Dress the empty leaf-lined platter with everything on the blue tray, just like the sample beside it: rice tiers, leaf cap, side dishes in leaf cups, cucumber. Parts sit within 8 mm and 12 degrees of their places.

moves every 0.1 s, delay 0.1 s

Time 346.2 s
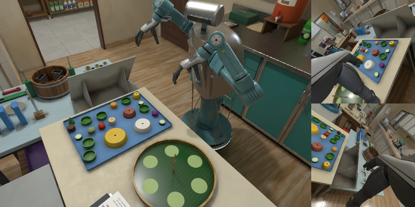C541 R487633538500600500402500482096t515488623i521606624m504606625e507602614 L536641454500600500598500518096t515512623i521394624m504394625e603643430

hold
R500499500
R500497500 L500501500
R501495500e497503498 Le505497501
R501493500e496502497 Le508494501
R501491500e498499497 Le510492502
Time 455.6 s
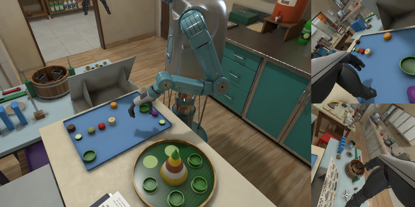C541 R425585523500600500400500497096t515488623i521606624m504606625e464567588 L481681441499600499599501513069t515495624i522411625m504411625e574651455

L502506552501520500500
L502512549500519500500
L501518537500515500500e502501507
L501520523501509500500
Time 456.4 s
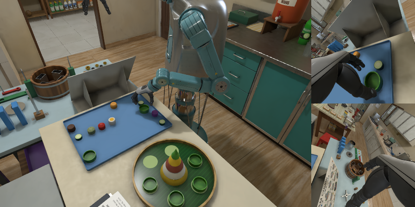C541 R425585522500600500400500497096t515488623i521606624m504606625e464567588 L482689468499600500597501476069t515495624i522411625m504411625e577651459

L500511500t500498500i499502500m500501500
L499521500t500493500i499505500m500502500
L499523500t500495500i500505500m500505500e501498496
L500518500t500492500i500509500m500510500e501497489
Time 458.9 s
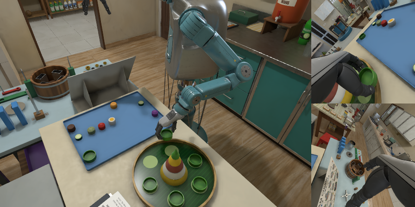C541 R425585523500600500400500497096t515488623i521606624m504606625e464567589 L513686407499600500587501550052t515487625i521421625m504421626e596633454

L510514479499493500500
L504510490499497500500
hold
hold
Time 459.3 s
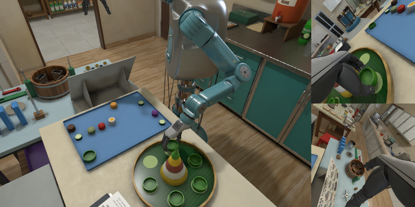C541 R425585522500600500400500497096t515488623i521606624m504606625e464567589 L517691397499600500580501560052t515487625i521421625m504421626e595635454

hold
L500507499
L500514498
L500516499
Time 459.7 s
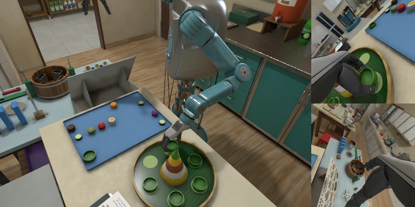C541 R425585523500600500400500497096t515488623i521606624m504606625e464567588 L517692397499600499580502560052t515487625i521421625m504421626e594635454

L500514500t501491499i499505499m500502499
L500509500t500497500i500502500m500501500
Lt500501500i500499500m500499500
L500501500t500501500i500499500m500499500
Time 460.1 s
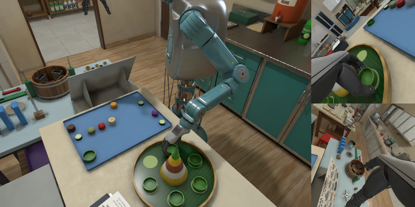C541 R425585522500600500400500497096t515488623i521606624m504606625e464567588 L517697396499600499580501560052t516488625i521420625m504420625e593637455

Lt500502500i500498500m500498500
Lt500502500i500498500m500497500
Lt500504500i500496500m500495500
Lt500503500
Lt500501500
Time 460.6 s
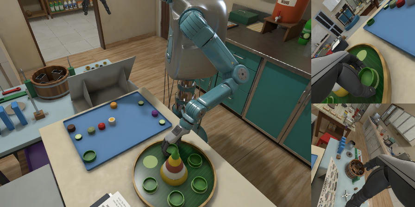C541 R425585522500600500400500497096t515488623i521606624m504606625e464567588 L517697396499600499580501560059t515491625i521417625m504417626e593637455

L499494500
L496485500e499500498
L485479499500501500500t500501500i500498500m500499500
L469478497500503500500
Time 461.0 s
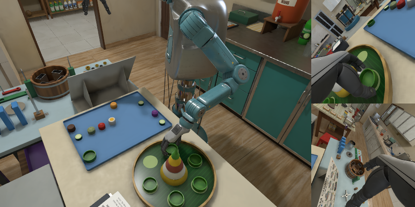C541 R425585522500600500400500497096t515488623i521606624m504606625e464567588 L517696396499600499580501560063t515492625i521415625m504414626e593637454

L455483495500505500500i500499500
L448490495500506499500
L446496495500506499500
L445499496500506500500
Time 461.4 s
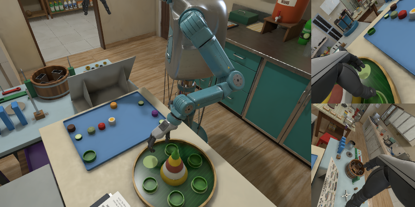C541 R425585522500600500400500497096t515488623i521606624m504606625e464567588 L500688395499600499584501555065t515493625i521413625m504414625e584640444

L445500496500506501500
L446500495500506501500
L446499495500506500500
L446499495500506500500
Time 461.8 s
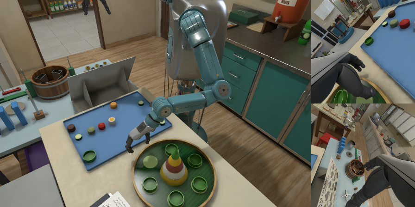C541 R425585522500600500400500497096t515488623i521606624m504606625e464567588 L478688393499600500588501547065t515493625i521413625m504414626e566643432

L445500495500506501500
L445500496500506501500
L446499496500506500500
L446499495500506500500
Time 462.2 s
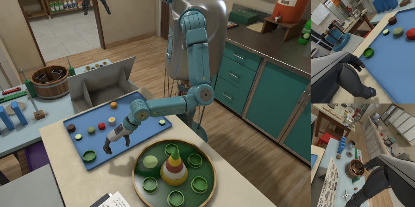C541 R425585522500600500400500497096t515488623i521606624m504606625e464567588 L455688390499600500592500540065t515493625i521413625m504414626e545643425

L446500495500506501500
L447501496500506501500
L455505497499505501500
L468510499499504501500
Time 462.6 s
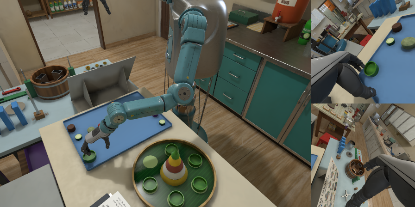C541 R425585522500600500400500497096t515488623i521606624m504606625e464567588 L433688388500600500595500532065t515493625i521413625m504414626e522638423

L482511500
L493506500
hold
hold
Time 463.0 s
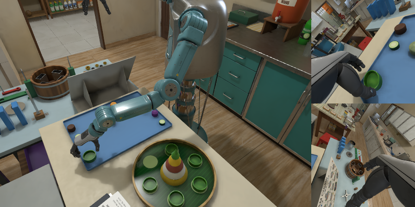C541 R425585522500600500400500497096t515488623i521606624m504606625e464567588 L424691387499600500596501528065t515493625i521413625m504414625e511635425

hold
L499508501
L499515501
L499517501t500496500i500503500m501502500
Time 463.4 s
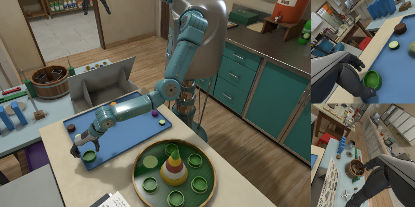C541 R425585522500600500400500497096t515488623i521606624m504606625e464567588 L424692388499600499596501528065t515493625i521413625m504414625e511635426

L500513500t500499500i500502500m501501500
L500507500t500497500i500503500m500502500
L500503500t500501500i500499500m500500499
Li500499500m500500499
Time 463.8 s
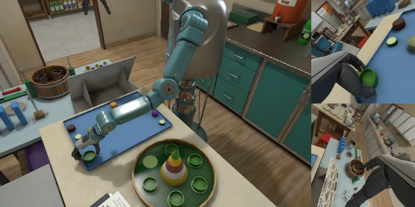C541 R425585523500600500400500497096t515488623i521606624m504606625e464567588 L423697388499600499596501528061t515491625i521415625m504415626e509636427

Lt500498500i500503500m500503500
Lt500492500i500505500m500509501
Lt500490499i500505500m500505500
L501502501501500499500t500496500i500505500m500499500
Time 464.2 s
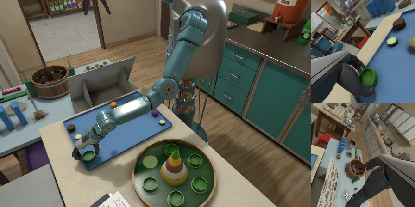C541 R425585523500600500400500497096t515488623i521606624m504606625e464567588 L423697388498600499596502528054t516487625i521417625m504419626e509636427

Lt499502500i500505500
Lt500498500i500502500m500503500
Lt500493499i500504500m500505499
Lt501488499i499506500m500505499
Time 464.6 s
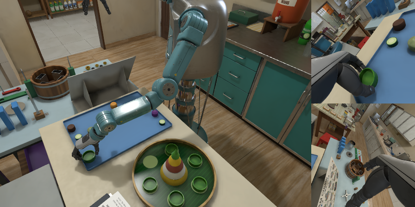C541 R425585523500600500400500497096t515488623i521606624m504606625e464567588 L423697388498600500596502528054t515487625i521418625m504418626e509635427

L502501500m500505499
L503493500i500507500m500506499
L506483500
L519475501500499500500
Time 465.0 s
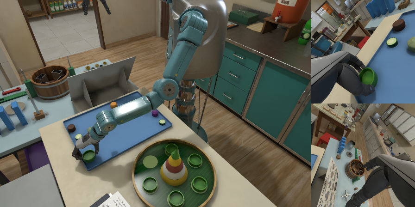C541 R425585522500600500400500497096t515488623i521606624m504606625e464567588 L424695388499600500596501528052t516485624i521419626m504419625e510636427

L534473502500498500500
L546479503500497500500e554510490
L552486502500496500500e556508494
L556494500500496499500e556506498
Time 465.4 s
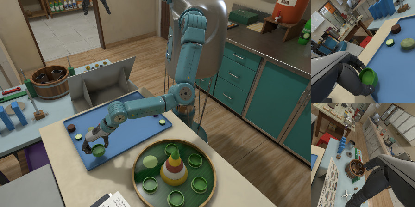C541 R425585522500600500400500497096t515488623i521606624m504606625e464567588 L439686389498600500595502531052t516486625i522419626m504419625e526639423

L556498498501496499500
L556500496501496500500
L556500494500496500500
L556500492500496500500
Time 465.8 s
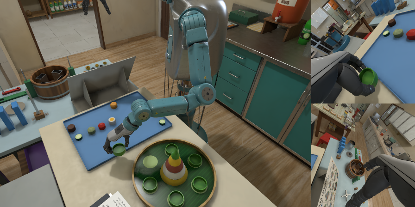C541 R425585522500600500400500497096t515488623i521606624m504606625e464567589 L462685388498600500593502537052t516486625i522419626m504419625e549640423

L555501490500496499500
L553503488500496499500
L549506488501496499500
L537511490501497500500
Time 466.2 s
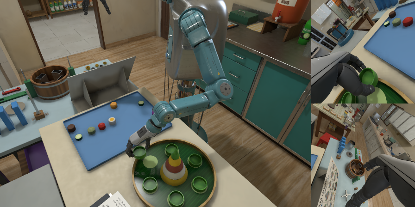C541 R425585522500600500400500497096t515488623i521606624m504606625e464567589 L484685384499600500591501542052t516486625i522419626m504419625e568639428

L523515493500498500500
L511511497
L503505499
hold
